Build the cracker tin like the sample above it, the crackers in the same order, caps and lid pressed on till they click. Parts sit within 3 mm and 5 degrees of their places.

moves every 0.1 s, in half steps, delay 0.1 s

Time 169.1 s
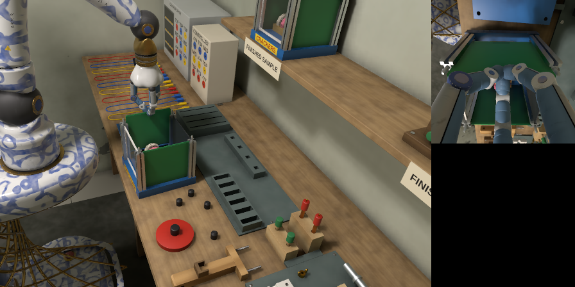C536 R461640478500600500600500497000t500494645i505503646m492504646e397533452

R500524500
R500510498
hold
Ri472484475
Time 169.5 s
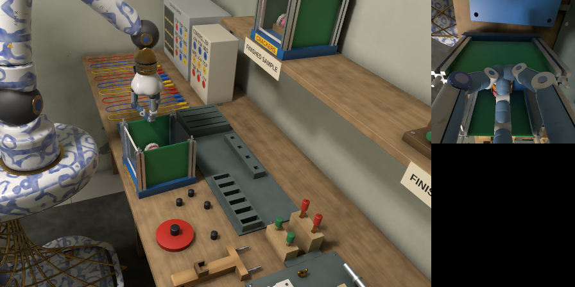C536 R461645478501600500600499497000t500494645i505503646m492504646e398535458

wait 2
Rt500514490i480489483m522488483
Rt500499498i497498495m506497495
Rt500489501i509505500m494504500
Rt500489502i510506502m493505501
Rt500490502m492505501
Rt500496501m496503501
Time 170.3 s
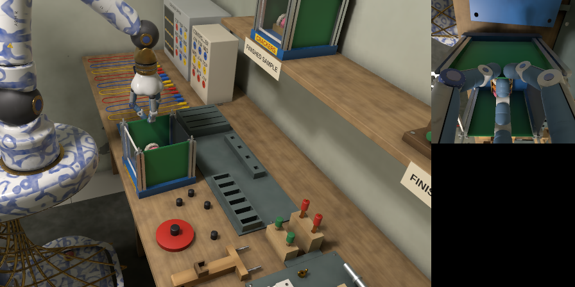C536 R461645478501600500600499497011t500486646i511506645m488507645e398535458

Rm499501500
hold
hold
R500478500t500495500i505503500m496502501
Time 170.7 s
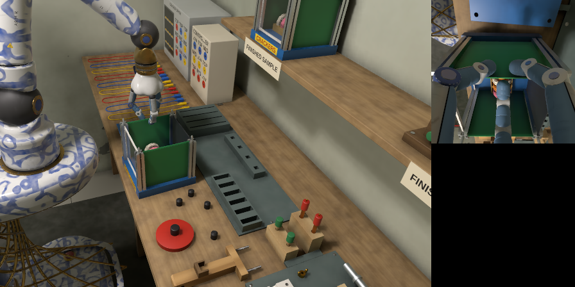C536 R461645478501600500600499497020t500481647i515508647m484510646e398535458

R500456502t500489500i510506500m491505501
R498446510t500485500i514508500m486508501
R492448525500502500500t500483500i516510500m484509500
R488472546500504500500t500483500i516510500m484509500
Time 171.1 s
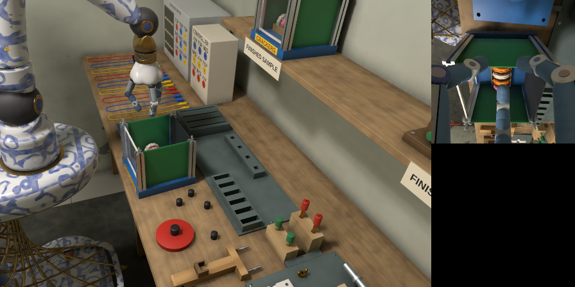C536 R461635480501600500600499497045t500469647i526515647m474515647e396533451

R481502566500504502500t500482500i516510500m484509500
R479528577500506502500t500482499i516509499m484509499
R478544579500506500500t500485499i514508499m486508499
R478560569500506500500t500491500
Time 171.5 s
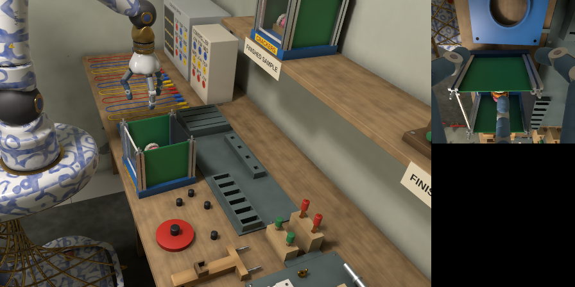C536 R456637495500600500600500493089t500446647i545526647m455526647e395534457

R483572560t500496500i505503500
R488580544502504500500e505532577
R492580527e510532568
R495566511
